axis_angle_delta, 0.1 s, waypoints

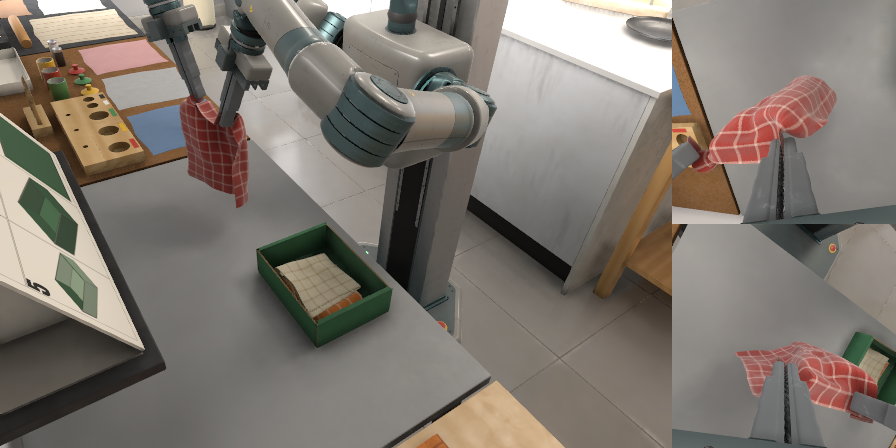R 486 -137 1051, -13 33 -94, -34 87 35, 2. L 480 -8 1048, 22 -28 -94, 1 96 -28, 3. Base. Camera 826 875 1549, -45 -63 -64, -83 55 4

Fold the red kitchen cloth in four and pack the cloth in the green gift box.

right position: 0.4 0.1 -0.1; rotation: -0.36 0.92 0.11 4.2; gripper: 0.0
left position: 0.4 -0.1 -0.3; rotation: 0.34 -0.92 0.19 8.2; gripper: 0.0
base: 0.0 0.0 0.0
